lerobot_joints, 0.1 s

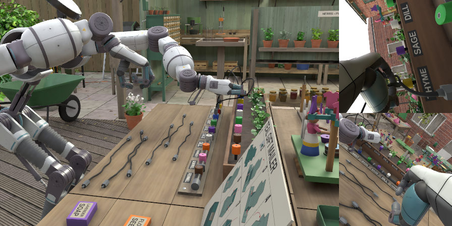R joints 117 80 -64 123 78 -75 34, 651 -369 238, 0 -1 -100, 99 16 0, 9, tips 24 37 133, 26 80 135, 8 54 93. L joints 131 17 -115 82 1 -60 43, 1029 -2 155, 81 53 -26, -59 78 -23, 0, tips 20 -46 131, 27 -72 136, 9 -56 78. Torso joints 290. Base. Camera 1034 -1514 499, -21 94 -28, 98 22 -1
{"right_j1.pos": 116.9, "right_j2.pos": 80.0, "right_j3.pos": -63.6, "right_j4.pos": 123.2, "right_j5.pos": 77.6, "right_j6.pos": -75.0, "right_j7.pos": 34.4, "right_grip.pos": 8, "right_thumb_x.pos": 24.3, "right_thumb_y.pos": 37.4, "right_thumb_z.pos": 132.9, "right_index_x.pos": 26.3, "right_index_y.pos": 79.7, "right_index_z.pos": 135.1, "right_middle_x.pos": 8.2, "right_middle_y.pos": 54.1, "right_middle_z.pos": 93.2, "left_j1.pos": 131.3, "left_j2.pos": 17.4, "left_j3.pos": -114.9, "left_j4.pos": 82.5, "left_j5.pos": 1.0, "left_j6.pos": -60.3, "left_j7.pos": 42.9, "left_grip.pos": 0, "left_thumb_x.pos": 19.9, "left_thumb_y.pos": -45.7, "left_thumb_z.pos": 130.9, "left_index_x.pos": 27.4, "left_index_y.pos": -72.1, "left_index_z.pos": 135.7, "left_middle_x.pos": 8.9, "left_middle_y.pos": -55.8, "left_middle_z.pos": 78.4, "t1.pos": 289.9, "forward.pos": 0.0, "left.pos": 0.0, "turn_left.pos": 0.0}

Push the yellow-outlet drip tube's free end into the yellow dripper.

{"right_j1.pos": 116.8, "right_j2.pos": 79.8, "right_j3.pos": -63.6, "right_j4.pos": 123.0, "right_j5.pos": 77.5, "right_j6.pos": -75.0, "right_j7.pos": 34.3, "right_grip.pos": 8, "right_thumb_x.pos": 24.3, "right_thumb_y.pos": 37.5, "right_thumb_z.pos": 132.9, "right_index_x.pos": 26.3, "right_index_y.pos": 79.5, "right_index_z.pos": 135.1, "right_middle_x.pos": 8.0, "right_middle_y.pos": 54.3, "right_middle_z.pos": 93.4, "left_j1.pos": 131.0, "left_j2.pos": 17.3, "left_j3.pos": -115.1, "left_j4.pos": 81.9, "left_j5.pos": 0.8, "left_j6.pos": -60.1, "left_j7.pos": 43.0, "left_grip.pos": 0, "left_thumb_x.pos": 28.6, "left_thumb_y.pos": -70.8, "left_thumb_z.pos": 116.7, "left_index_x.pos": 33.0, "left_index_y.pos": -44.0, "left_index_z.pos": 115.7, "left_middle_x.pos": 8.9, "left_middle_y.pos": -55.8, "left_middle_z.pos": 78.4, "t1.pos": 289.6, "forward.pos": 0.0, "left.pos": 0.0, "turn_left.pos": 0.0}
